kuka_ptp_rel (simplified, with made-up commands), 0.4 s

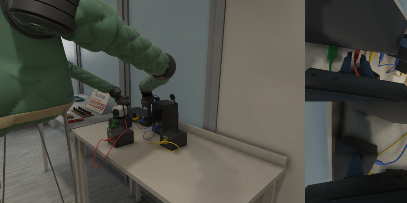R joints 71 -13 -103 48 -111 57 -47, 859 355 89, 27 14 -95, -85 -43 -30, 0. L joints 58 62 -90 79 117 -39 -1, 787 493 45, 26 -51 -82, 0 -85 52, 23. Torso joints 886. Base. Camera -88 -784 539, 63 74 -24, 76 -65 0

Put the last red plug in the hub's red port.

R: PTP_REL {A1 0.82, A2 0.38, A3 0.26, A4 1.17, A5 0.20, A6 0.71, A7 0.47}
R: GRIP(0.2)
L: PTP_REL {A1 0.50, A2 0.75, A3 0.26, A4 0.74, A5 -0.30, A6 -0.66, A7 0.52}
L: GRIP(28.6)
